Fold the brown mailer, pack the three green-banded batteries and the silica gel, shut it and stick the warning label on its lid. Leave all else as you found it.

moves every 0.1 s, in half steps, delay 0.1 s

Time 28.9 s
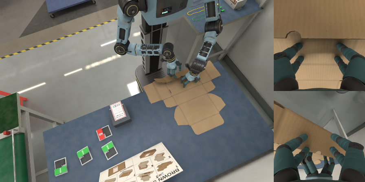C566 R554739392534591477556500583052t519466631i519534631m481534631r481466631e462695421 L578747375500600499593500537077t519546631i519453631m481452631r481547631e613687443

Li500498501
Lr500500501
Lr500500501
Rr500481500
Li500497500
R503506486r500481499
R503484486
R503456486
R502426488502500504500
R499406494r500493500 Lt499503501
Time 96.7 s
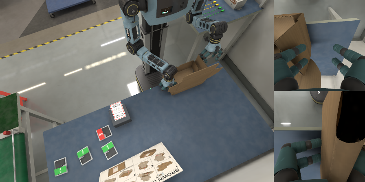C566 R537752369501600500592499538003t519499606i519519607m481518606r481498606e483698423 L608716400504595470596505529055t519536620i519465621m481465619r481537621e590698483

L449524453518498551500t500497499i500506498m500507498r500495500
L445528459521500548500t500491498i500513496m500514495r500487497
L444534466517500539500t500487495i500520492m500521491r500480493
L449544472512500523500t500489495m500517492r500483493e493496475
L458554479508500508500t500505499i500490500m500491501r500508499e501500497
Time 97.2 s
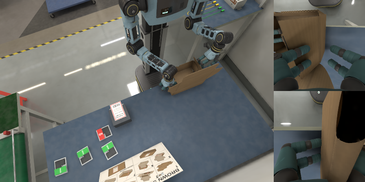C566 R537752369501600500592499538003t519499606i519519607m481518606r481498606e483698423 L597721392474595481590531532034t519527616i519477615m481477614r481525616e586698468

L471564489509500490500i500482503
L481572497511500471500t500509502i500478504
L493572505516498461500i500482503m500491502r500506501
L505566511516498456500i500486503m500496501
L510552513513500464500i500488502
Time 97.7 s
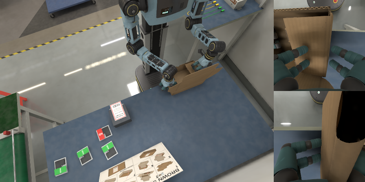C566 R537752369501600500592499538003t519499606i519519607m481518606r481498606e483698423 L592733390480597488591523534047t519532616i519469615m481469615r481531615e587698468

L510534509507500475500i500489501
hold
Li500492499
Li500493499
Li500494498m500501500
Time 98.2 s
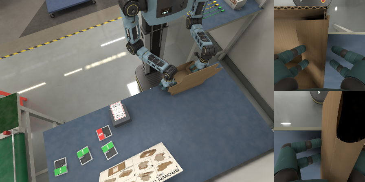C566 R537752369501600500592499538003t519499606i519519607m481518606r481498606e483698423 L593739391496600493593506535051t519532616i519465617m481468616r481532616e588698470

hold
L501512497505500496500t500495496i500497500m500500499r500495496
L495530493511500491500i500499501m500499500
L494546492513500485500t500496496r500496496
L499550494514500481500t500497497m500499500r500497497
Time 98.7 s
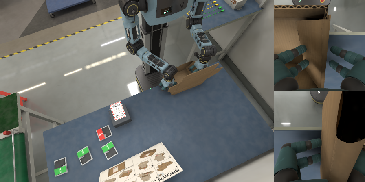C566 R537752369501600500592499538003t519499606i519519607m481518606r481498606e483698423 L593741391498600495593504536047t519529613i519466617m481468615r481529613e588698469

L506544498511500480500t500497498
L509532500507500482500t500497498r500498498
L510520502505500487500t500496499r500497499
Lt500496500r500497499
L507504501502500499500t500495500r500497499
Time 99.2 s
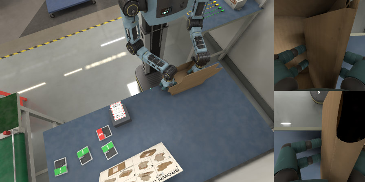C566 R537752369501600500592499538003t519499606i519519607m481518606r481498606e483698423 L593748391510600502593490536043t519524609i519465618m481468615r481525610e589698466

L507502501498500505500t500495500r500494500
L507500501495500513500t500495500r500494500
L505500502493500518500t500500499r500495500
L504500500493500523500r500494499
L503498501491500524500r500494500
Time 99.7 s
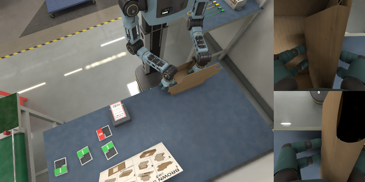C566 R537752369501600500592499538003t519499606i519519607m481518606r481498606e483698423 L594749391506600501593494536037t519518609i519465618m481468616r481518610e589698467

L502498499491500524500t500498499i500505499m500505499r500497498
L500498500490500522500t500492496i500517495m500516495r500490493
L500498500493500518500t500488492i500526489m500525488r500485486
L500498500495500513500t500489492i500525487m500525486r500483485
L497498499498500510500t500491494i500515490m500516489r500484487
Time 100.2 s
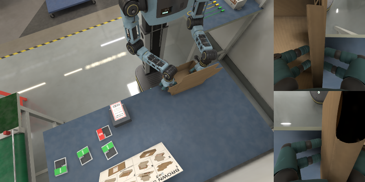C566 R537752369501600500592499538003t519499606i519519607m481518606r481498606e483698423 L594749391491599495593510536019t519513606i519478614m481479613r481512607e590698469

Lt500486493i500508489m500508490r500481488
Li500504492m500505493r500481489
L492498497498502501500i500505493
Lt500491495i500509490m500510490r500485490
hold
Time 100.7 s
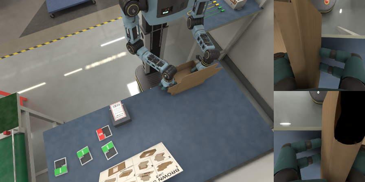C566 R537752369502600500592498538003t519499606i519519607m481518606r481498606e483698423 L596749391487599494592514536004t519505605i519485608m481485607r481505605e590698470

hold
hold
R510506509501502506500 L487500495506500484500
R517498508501504506500 L488502492513500470500e488496477
R523498497 L493502479513500470500
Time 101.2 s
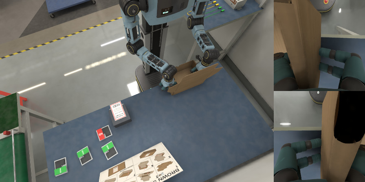C566 R537752369502600500593498538003t519499607i519519607m481518606r481498606e483698423 L596749392488599494592513536004t519505605i519485607m481485607r481505605e590698470

R529498481 L497498464
R536498462 L504496448
R539500450 L507496436
R542500440 L511496430
R543500438 L511496425499500498500
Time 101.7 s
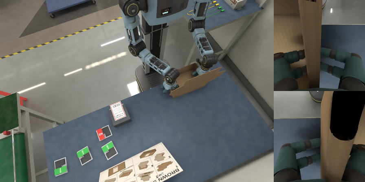C566 R540751362501600501593498536003t519498607i519518607m481517606r481498606e487697418 L599749385501600499593500536003t519505606i519486606m481486605r481505606e591697462

R542500436 L510496424
R542500436 L510494424
R542500436 L510494424
R544500435 L510494424499500498500
R544500435497498503500 L510494424
